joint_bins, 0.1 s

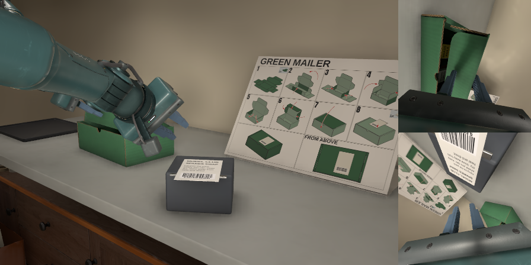R joints 79 102 -98 135 26 -23 8, 432 -343 1001, 86 21 -47, -51 51 -69, 24. L joints 109 14 -119 119 38 -79 30, 493 17 997, 83 -4 -56, 56 -1 83, 38. Torso joints 397. Base. Camera -48 -865 1159, 70 67 -23, 69 -72 0

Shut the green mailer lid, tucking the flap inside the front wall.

115 139 128 114 118 167 109 55 126 127 127 128 125 126 130 84 128 128 128 128
